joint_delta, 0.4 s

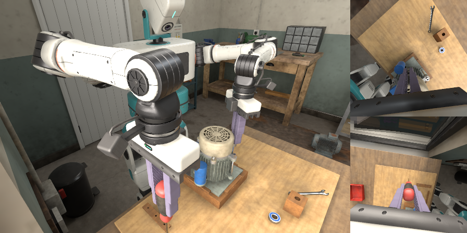R joints 120 31 -124 58 -60 90 99, 583 -299 260, 0 0 -100, -98 -18 0, 29. L joints 102 22 -94 92 101 -90 -40, 462 67 187, 0 0 -100, 94 -34 0, 8. Torso joints 390. Base. Camera 808 -420 597, -73 49 -49, 57 82 -2

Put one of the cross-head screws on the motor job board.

R500500500500500500500472 L501500502499502498499492
